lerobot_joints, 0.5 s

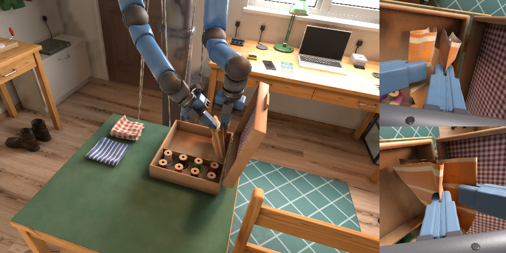R joints -48 29 43 50 -44 15, 398 303 914, -3 76 -65, -6 64 76, 2. L joints 25 2 98 2 -103 -27, 397 343 931, -3 -3 -100, 5 100 -3, 2. Torso joints 824. Base. Camera 1122 377 1465, -77 -17 -62, -28 96 8
{"right_j1.pos": -47.5, "right_j2.pos": 28.7, "right_j3.pos": 42.6, "right_j4.pos": 49.8, "right_j5.pos": -44.4, "right_j6.pos": 15.1, "right_grip.pos": 2, "left_j1.pos": 24.6, "left_j2.pos": 1.6, "left_j3.pos": 98.0, "left_j4.pos": 1.6, "left_j5.pos": -102.7, "left_j6.pos": -27.4, "left_grip.pos": 2, "t1.pos": 823.7, "forward.pos": 0.0, "left.pos": 0.0, "turn_left.pos": 0.0}

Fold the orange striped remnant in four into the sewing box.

{"right_j1.pos": -47.4, "right_j2.pos": 28.9, "right_j3.pos": 42.1, "right_j4.pos": 50.2, "right_j5.pos": -44.5, "right_j6.pos": 14.2, "right_grip.pos": 3, "left_j1.pos": 24.6, "left_j2.pos": 1.6, "left_j3.pos": 98.0, "left_j4.pos": 1.5, "left_j5.pos": -102.6, "left_j6.pos": -27.4, "left_grip.pos": 3, "t1.pos": 823.7, "forward.pos": -0.1, "left.pos": 0.0, "turn_left.pos": 0.0}
